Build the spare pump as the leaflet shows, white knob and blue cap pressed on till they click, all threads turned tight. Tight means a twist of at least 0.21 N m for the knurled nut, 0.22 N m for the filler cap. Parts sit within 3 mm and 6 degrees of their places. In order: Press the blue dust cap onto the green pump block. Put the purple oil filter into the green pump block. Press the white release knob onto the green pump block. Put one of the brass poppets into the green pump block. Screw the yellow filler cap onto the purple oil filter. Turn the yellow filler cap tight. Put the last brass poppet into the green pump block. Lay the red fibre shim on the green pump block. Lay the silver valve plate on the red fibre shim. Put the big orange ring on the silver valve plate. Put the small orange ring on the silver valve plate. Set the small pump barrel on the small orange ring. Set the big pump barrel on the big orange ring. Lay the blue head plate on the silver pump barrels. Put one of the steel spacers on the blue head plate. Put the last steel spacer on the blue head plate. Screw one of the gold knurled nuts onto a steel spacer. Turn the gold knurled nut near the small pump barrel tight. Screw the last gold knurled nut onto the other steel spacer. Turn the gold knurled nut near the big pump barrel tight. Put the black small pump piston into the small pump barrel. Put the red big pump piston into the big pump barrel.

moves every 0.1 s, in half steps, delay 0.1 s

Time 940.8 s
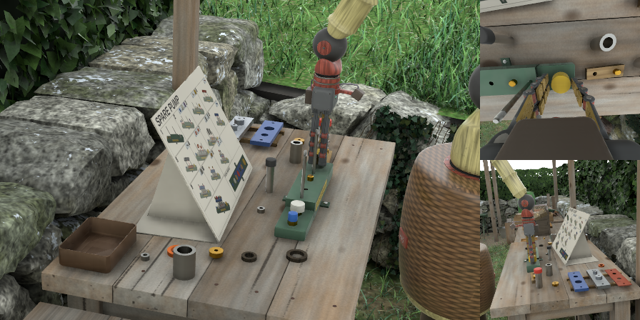C522 R559679717500600500506500600051e612524692

R503496500500390500500
R503498500500390500500
R501498498500390500500
R501498498502388501500
R501496498502388501500
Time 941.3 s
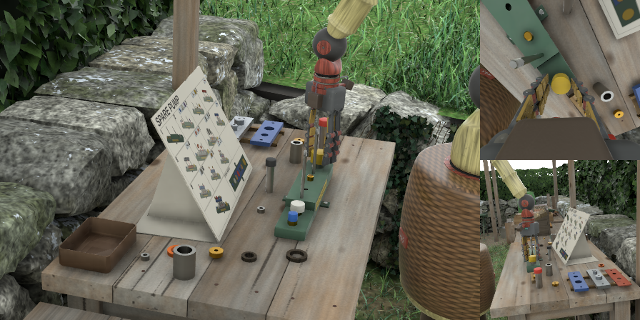C522 R559680717500600500417500556051e612524692

R503496500501390498500
R503496500501390498500
R501498498500414500500
R501498498500458500500
hold
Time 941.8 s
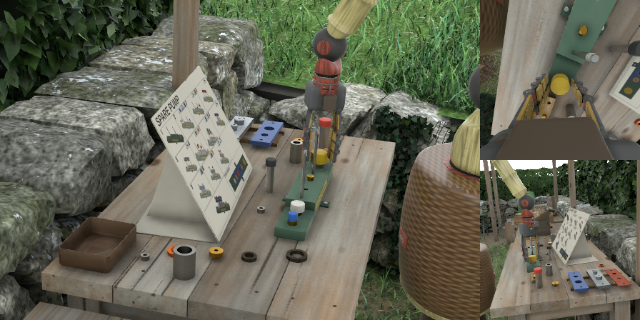C522 R559680717500600500402500479051e612524692

hold
R503496500500500500481
hold
hold
hold
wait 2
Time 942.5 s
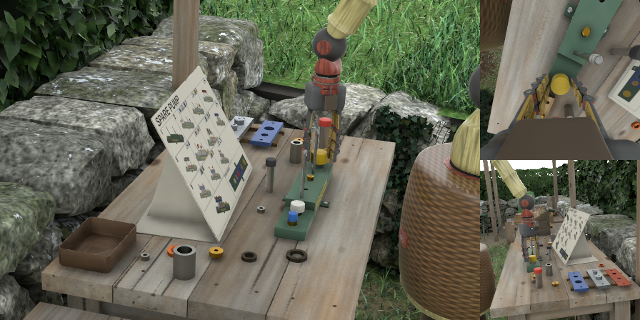C522 R559679718500600500402500478044e612524692

hold
hold
hold
hold
R504498498500526500500
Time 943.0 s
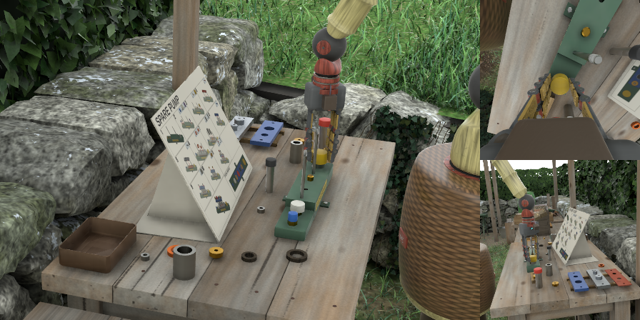C522 R559679717500600500402500478040e612524692

R504498498499570502500
R504498498499600502500
R504496498500610503500
R504496498500612503500
R504496498500612503500
